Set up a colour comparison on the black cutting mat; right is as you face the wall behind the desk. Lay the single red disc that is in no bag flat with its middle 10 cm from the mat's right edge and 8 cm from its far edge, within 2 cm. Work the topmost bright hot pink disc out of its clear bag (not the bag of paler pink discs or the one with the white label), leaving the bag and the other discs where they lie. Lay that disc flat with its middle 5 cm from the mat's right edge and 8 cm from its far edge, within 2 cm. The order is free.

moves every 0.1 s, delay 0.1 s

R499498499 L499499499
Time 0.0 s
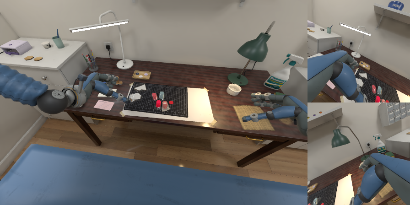C550 R624623348437559550562501578154t526483696i537667699m507668700r478668694e647483280 L452618375569563535547497412154t526517696i537333699m507332700r478331694e348500307

Rt511506502i500505498m500501500
Rt559542501i503524489m500514498r499506498
Rt592589479i506545473m500536493r498519493
Rt579627447i509553461m501554481r494546477
Rt516635426i507536471m501556468r494546474 L500498499
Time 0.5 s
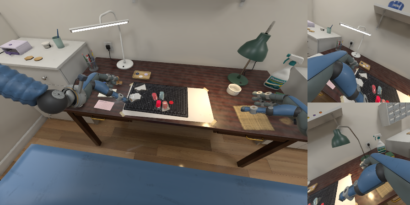C550 R624624346437559551563501577113t622568677i543707677m507706692r475692685e647484278 L453618374570563534546497411154t526517696i537333699m507332700r478331694e348501307

Rt472596442m501531479r494536473
Rt469544475i501508491m500515486r497514487
Rt486511496i501504495m500503498
Rt495494510i502490510m500465523r501482515
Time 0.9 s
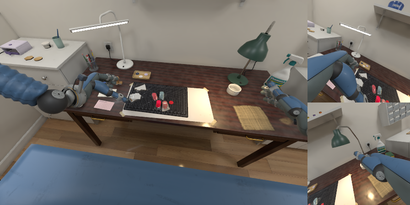C550 R624623348437559550563501578045t599661622i546724661m508739668r470726660e647483280 L452618375569563535547497412154t526517696i537333699m507332700r478331694e349500307

Rt487482521i503470523m500374526r505409533
Rt473473525i504469523m501333465r510346490
Rt459474517i501467519m502376408r510364422
Rt460488507i501480510m501454415r505433405
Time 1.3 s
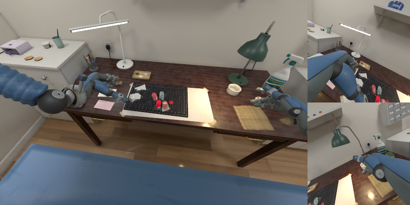C550 R624623348436559549562502578000t591631650i550694685m509582667r479593676e647483280 L452618375569563535547497412154t526517696i537333699m507332700r478331694e349500307

Rt472494499i500489505r502490444
Rt487490493i500495502m500501491
Rt503490497i500497501r500500496
R495500502500498498500t501495500m500500498
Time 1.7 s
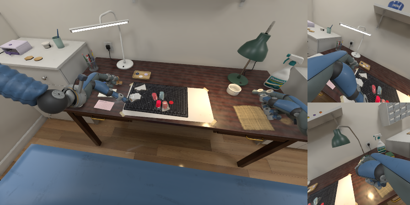C550 R624624346437559550563501578000t556627651i550677693m509564604r482560596e647483278 L453618374570563534546497411154t526517696i537333699m507332700r478331694e349501307

R486501506501496495500m500500499
R474504512501491491500t499498500
R462506518501488487500
R453509522501485484500
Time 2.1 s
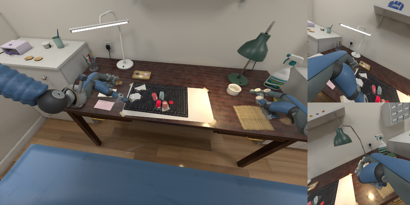C550 R620625348438562548559498580000t556624651i550676693m509564603r481560595e643484282 L453618374569563534546497411154t526517696i537333699m507332700r478331694e348501307

R448511524501483482500
R446512525501482481500e446501547
R446514524501482480500
R446515524501482480500
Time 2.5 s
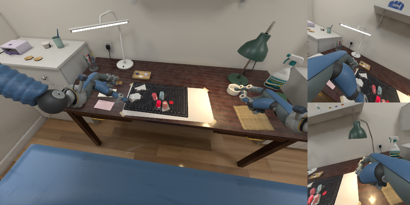C550 R604629358443574536540487591000t556624651i550676693m509564603r481560595e629483297 L452618375569563535547497412154t526517696i537333699m507332700r478331694e349500307

R446517524501482481500
R447519523501483481500
R447521523502483481500
R448522522502483481500
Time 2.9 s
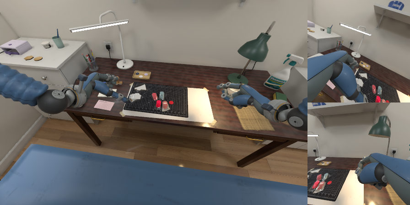C549 R586635367453584526518480596000t556624651i550676693m509564603r481560595e609483311 L449617375569563535548497412154t526517696i537333699m507332700r478331694e347499306

R449524522502482481500e428515532
R451526522502482481500e426517529
R452529521501482481500
R453531520502482481500
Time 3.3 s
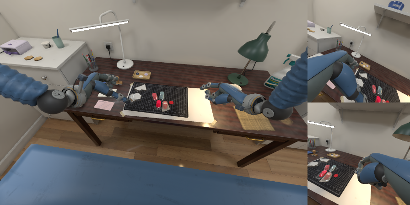C549 R574642372465591521499477597000t556624651i550676693m509564603r481560595e588487319 L449617375569563535548497412154t526517696i537333699m507332700r478331694e347499306

R454533519502483481500
R456536518502483481500e440528516
R458538517502483481500e456527513
R464537515502484483500e475525511
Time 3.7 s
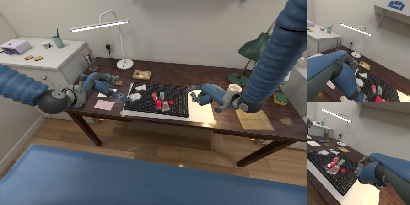C550 R564654376479596517478479595000t556624651i550676693m509564603r481560595e571494322 L452618374569563535547497412154t526517696i537333699m507332700r478331694e350500306

R472532511502487485500e490524510
R482523507502490490500e498518508
R490512504e502512505
Re503508503
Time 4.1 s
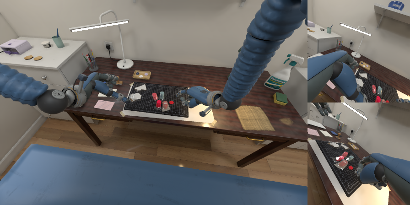C550 R555664379493598516463483591000t556624651i550676693m509564603r481560595e567499323 L452618375570563533545497411154t526517696i537333699m507332700r478331694e348500310

hold
hold
hold
hold
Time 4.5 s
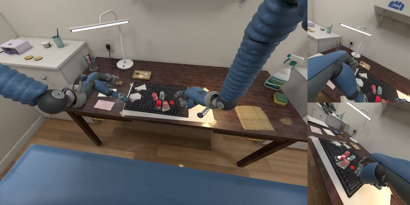C550 R555664380493598516460482590000t556624651i550676693m509564603r481560595e569500324 L453618374569563535547497412154t526517696i537333699m507332700r478331694e350500306

hold
R502498498
R503497498
hold
hold
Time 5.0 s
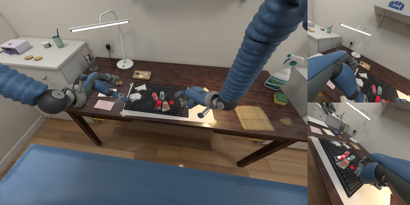C550 R555664380493598516460482590000t556624651i550676693m509564603r481560595e569499324 L453618374569563535547497412154t526517696i537333699m507332700r478331694e350500306

hold
hold
Lt508496502i500496498m500499500
Lt554463502i502480491m500487498r500495499
Lt590415482i506457475m500465492r498479493
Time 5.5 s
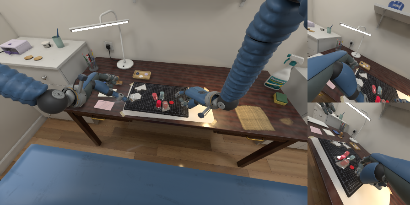C550 R555664380493598516460482590000t556624651i550676693m509564603r481560595e569499324 L453618374569563535547497412147t562497700i538324695m507324699r478328693e350500306

Lt583375450i509444462m501442477r495460481
Lt523364427i508456464m501448474r493451469
Lt478401441i504477478m501467478r495469478
Lt466450471i501492490m500485487r497484487
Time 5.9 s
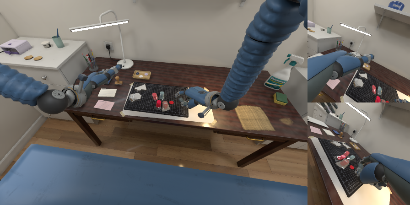C550 R555664380493598516460482590000t556624651i550676693m509564603r481560595e569499324 L453618374569563535547497412050t608345623i546276661m508263671r471278664e350500306

Lt480486495i501499499m500496496r499496496
Lt493504509i502505505m500531520r500512510
Lt489518521i504523519m500621527r504581531
Lt477527525i503538527m501666468r509649494
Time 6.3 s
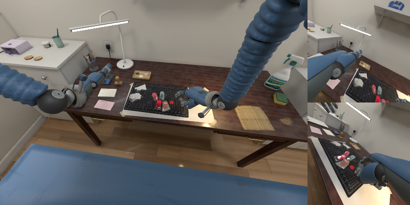C550 R555664380493598516460482590000t556624651i550676693m509564603r481560595e569499324 L453618374569563534546497412022t593346633i548287671m508309695r471302681e350500306

Lt465530522i503528518m502628412r510639428
Lt471516507i502516508m501550415r511575410
Lt485507501i501503501
Lt495504499i500502500m500499489r499501484
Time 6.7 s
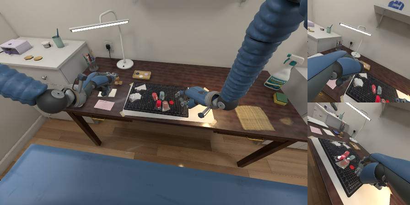C550 R555664380493598516460482590000t556624651i550676693m509564603r481560595e569499324 L453617374569563534547497412000t557372651i550325695m509436607r482441604e350499306

Lt499501498r500499491
R496503498 Lt500502499i500498498
R488509496e495510504 Lt500502500
R480517494e499517507 Li501496497
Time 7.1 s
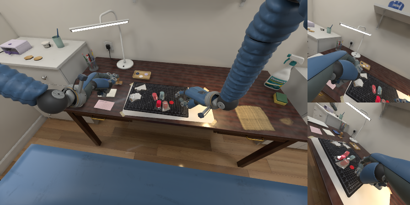C550 R554665380493598516460482590000t556624651i550676693m509564603r481560595e569500324 L453618374569563535547497412000t556376651i549330698m509435603r482440595e350500306

R477523493500500499500e500522508 Li501495497
R481522494e500522508
R488515495e499517506
Re500509503
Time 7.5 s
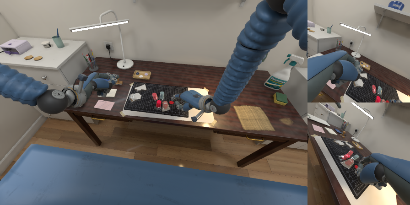C550 R548672378494599516460483590000t556624651i550676693m509564603r481560595e568505326 L453618374569563535547497412000t556376652i549331698m509435603r482440595e350500306

hold
hold
hold
hold
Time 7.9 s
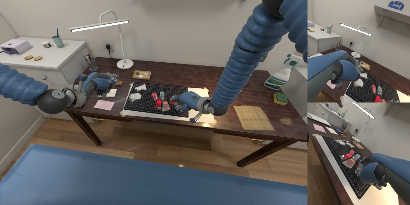C550 R548672378494598516460483590000t556624651i550676693m509564603r481560595e568506326 L453617374569563535547497412000t556376652i549331698m509435603r482440595e350500306

hold
hold
R500499499
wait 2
R500499499
R500501499
R500503499
R500504499
R501505499
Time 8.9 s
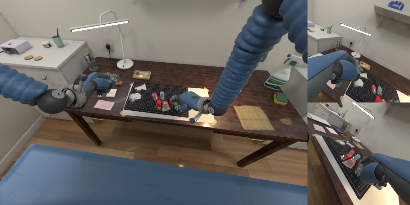C550 R548673378494598516460483590000t556624651i550676693m509564603r481560595e568507326 L453617374569563535547497412000t556376652i549331698m509435603r482440595e350500306

R501504499500500501500
R501505499
R501505499
R500505499
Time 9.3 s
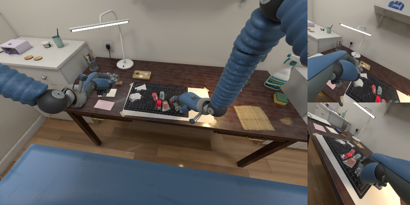C550 R548674378493598516460483590000t556624651i550676693m509564603r481560595e569509327 L453617374569563535547497412000t556376652i549331698m509435603r482440595e350500306

R500505499
R501498499
hold
R501496498i499497502
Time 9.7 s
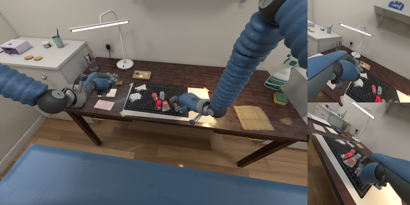C550 R548675378492598517460481590000t556624651i551677692m509564603r481560595e570510327 L453618374569563535547497412000t556376652i549331698m509435603r482440595e350500306

hold
hold
Ri500498501
R502499501
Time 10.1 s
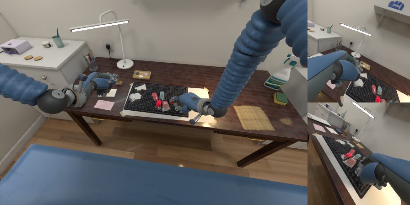C550 R548674378493598516460482590000t556624651i550676693m509564603r481560595e569509327 L453617374569563535547497412000t556376652i549331698m509435603r482440595e350500306

R504499507
R507499516499500499500
R511499526i500499500
R514499534
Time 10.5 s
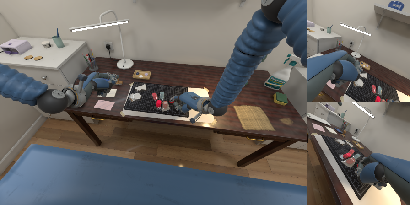C550 R549674382493598516460482590000t556624651i550676694m509564603r481560595e571509327 L453617374569563535547497412000t556376652i549331698m509435603r482440595e350500306

R516499539
R517499541i499498500
R517500541
R516500539
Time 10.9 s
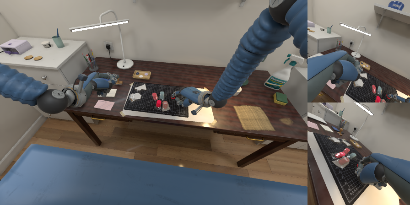C550 R553674394493599515460483590000t556624651i550675693m509564603r481560595e577511328 L453617374569563535547497412000t556376652i549331698m509435603r482440595e350500306

R514500533
R511499525i499498501
R508499515499501499500
hold
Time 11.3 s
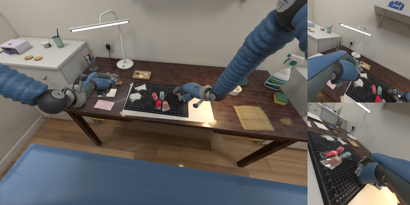C550 R557674403493599515460483590000t556624651i550676693m509564603r481560595e582513328 L453617374569563535547497412000t556376652i549331698m509435603r482440595e350500306

hold
hold
hold
hold
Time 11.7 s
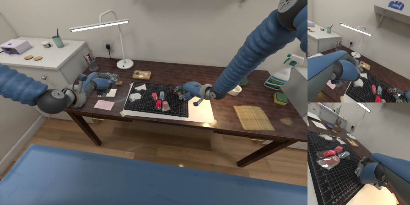C550 R557674404493599515460483590000t556624651i550676693m509564603r481560595e582513328 L453617374569563535547497412000t556376652i549331698m509435603r482440595e349500306

hold
hold
R499493498i500498502 L502501503501504501500
R499486498500499499500 L503503509502509503500
R502476502500497499500 L505507517504515504500
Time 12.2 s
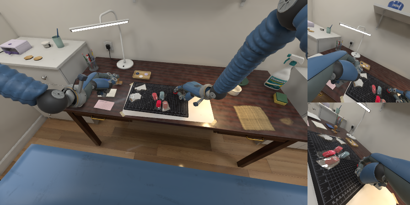C550 R557673403493599515460483590000t556624651i550675694m509564603r481560595e582512328 L453618375570564533544498410000t556376652i549331698m509435603r482440595e349500306

R504467504500493498500i500499500 L506510522505520505500
R502458493500488497500i500501499 L506512526506522506500
R496455476500483497500i500502499 L507513527506524507500
R484461457500480496500e510463485 L508514527507524508500
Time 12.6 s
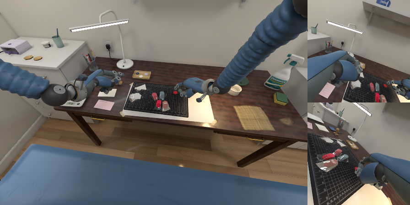C550 R558662401495599515449484585000t556624651i550675694m509564603r481560595e586503324 L456622383573566519520506402000t556376652i549331698m509435603r482440595e348503305

R474472444500479496500e498467487 L508514526507525508500
R463488437499478496500e485479493 L509515526507524508500
R458499438499479496500 L508515525507523507500
R462506450498482497500 L506513521506518506500
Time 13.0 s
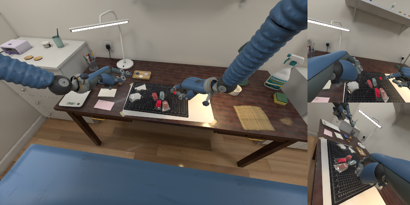C550 R549657387497599515433486573000t556624651i550676694m509564603r481560595e582493321 L459627389571570505496512401000t556376652i549331698m509435603r482440595e345512307

R470509463498487498500 L504509515505513504500
R477508476498490499500 L502506510504509503500e493530501
R481508481499492500500 L506503506504507502500e495529502
R482508484499493500500 L508502503503508501500e496531502
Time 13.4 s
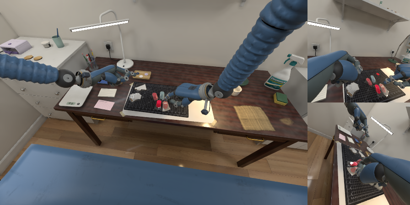C550 R541660377498599514426489566000t556624651i550676694m509564603r481560595e576494320 L460630394568573497480515403000t556376652i549331698m509435603r482440595e340522309

R483509485499493500500 L507504505503507501500e494534500
R483509487499494499500 L503506509503506502500e500528505
R483510489500494499500 L502509513504507503500e517500521
R483510493500494499500 L502509514504509504500e535474536
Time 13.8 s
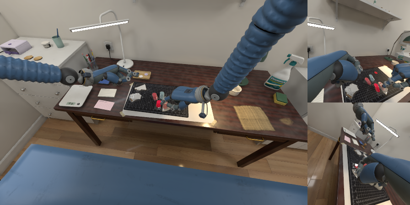C550 R536663373498599514420490559000t556624651i550676694m509564603r481560595e574496322 L461633396566575495473517405000t556376652i549331698m509435603r482440595e341529306

R484511495500494499500 L505508513504512504500e548462546
R488509497 L509510514504516506500
R492505497500497500500 L512513515505519507500
L515516517505522508500
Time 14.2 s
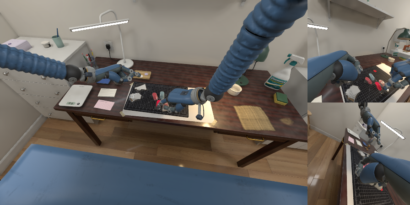C550 R532666372498599513418491557000t556624651i550676694m509564603r481560595e570498322 L464636401561578487456521413000t556376652i549331698m509435603r482440595e353518322

L517518518506524508500
L518518518506525508500
L519519517506525509500
L520520515506525509500e569515539
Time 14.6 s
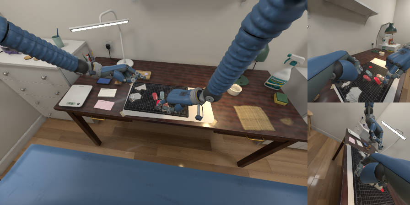C550 R532666372498599513417491555000t556624651i550676694m509564603r481560595e570498323 L467642404553582479437522425000t556376652i549331698m509435603r482440595e377514334

L522520514507524509500e565522535
L522521512507524508500
R500499499 L523521511507524508500
L523521510507524508500
